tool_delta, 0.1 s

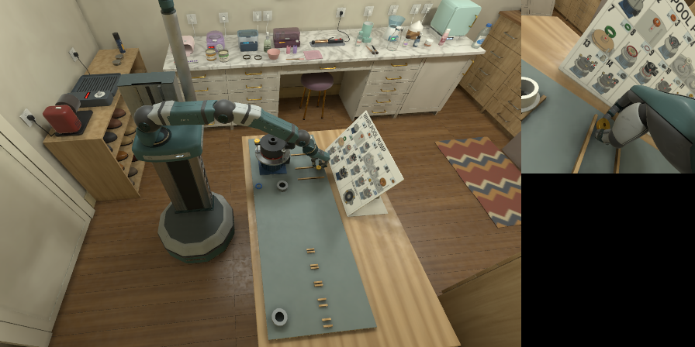R 293 1005 849, 0 100 0, 100 0 -6, 10, tips 15 29 124, 15 63 125, 6 44 67. Base. Camera 1921, 0 78 63, 100 0 0

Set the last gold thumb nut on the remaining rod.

R500497460500500500490t501514496i501488496m500500497 B500500500
